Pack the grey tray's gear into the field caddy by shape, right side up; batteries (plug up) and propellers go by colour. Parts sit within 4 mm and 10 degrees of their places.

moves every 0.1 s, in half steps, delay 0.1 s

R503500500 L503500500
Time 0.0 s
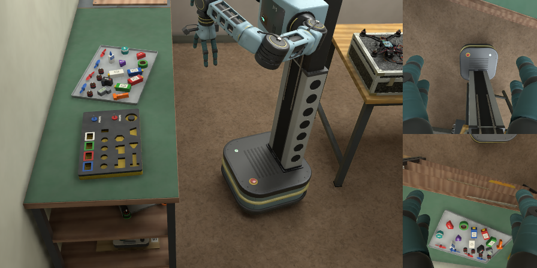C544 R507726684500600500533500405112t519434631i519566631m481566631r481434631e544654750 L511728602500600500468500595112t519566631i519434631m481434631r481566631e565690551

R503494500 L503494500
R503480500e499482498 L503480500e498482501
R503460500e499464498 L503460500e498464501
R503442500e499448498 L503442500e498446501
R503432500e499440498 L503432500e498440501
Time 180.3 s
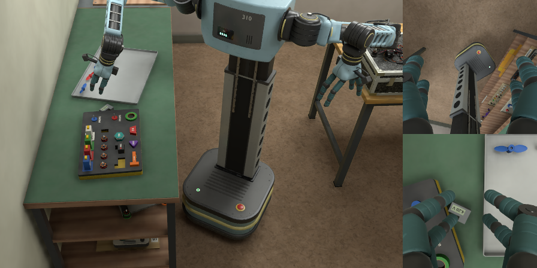C544 R405765599468595506516499599035t518474631i519526631m481525631r481475631e429687664 L620712524500600500410500456112t519566631i519434631m481434631r481566631e666688576

R483496688487532453500
R485496688484532453500e586446584
R490496688483532455500e582460572
R497498688481532455500e574478561
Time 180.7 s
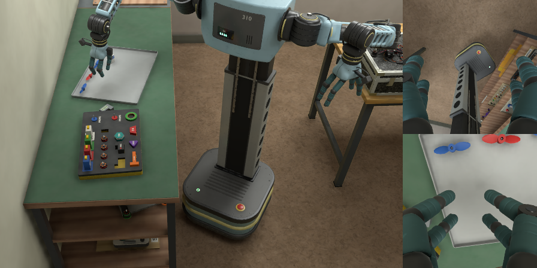C544 R402765627493600503532499595035t518474631i519526631m481525631r481475631e442675680 L620712524500600500410500456112t519566631i519434631m481434631r481566631e666688576

R506498686479532456500e564492550
R515498685477532457500e557504543
R521498680477530460500e550512536
R529504667478528464500e537522528
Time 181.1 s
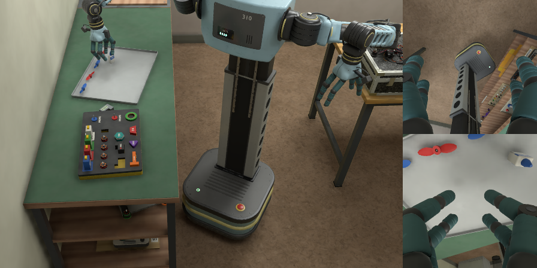C544 R403765655516598492547500588035t518474631i519526631m481525631r481475631e452673689 L620712524500600500410500456112t519566631i519434631m481434631r481566631e666688576

R525526624483520475500
R517550573490512485500
R507556531
R501548509
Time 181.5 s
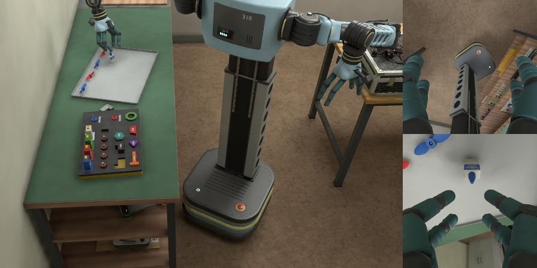C544 R407769673527594480557501582035t518474631i519526631m481525631r481475631e456677692 L620712524500600500410500456112t519566631i519434631m481434631r481566631e666688576

R501530502
hold
hold
hold
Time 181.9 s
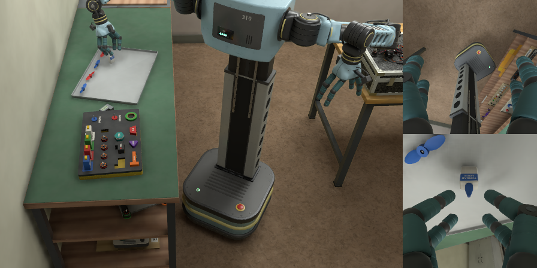C544 R407774674528594480557500582035t518474631i519526631m481525631r481475631e454679691 L620712524500600500410500456112t519566631i519434631m481434631r481566631e666688576

hold
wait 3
R500500497
hold
hold
